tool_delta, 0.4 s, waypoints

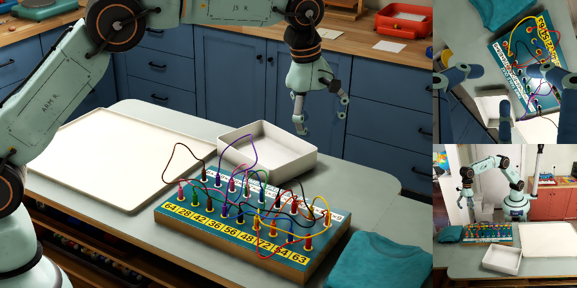R 196 563 1082, 18 98 0, -98 18 8, 65, tips 0 -40 143, 35 21 143, -36 21 143. Base. Camera 1669, -1 49 87, 100 2 0

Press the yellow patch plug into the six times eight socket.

R573517475500500500514t500494504i506504504m494504504
